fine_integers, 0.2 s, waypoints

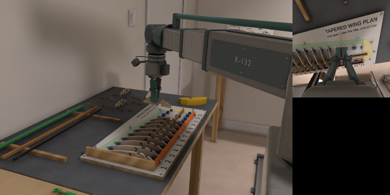R 531 -462 84, 0 0 -100, -19 -98 0, 3. Camera 171 502 397, 36 -89 -29, -92 -39 2
53126,-46216,8397,-31250,2934,12,319

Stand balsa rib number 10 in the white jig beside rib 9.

48223,-44451,7791,-31374,267,79,0
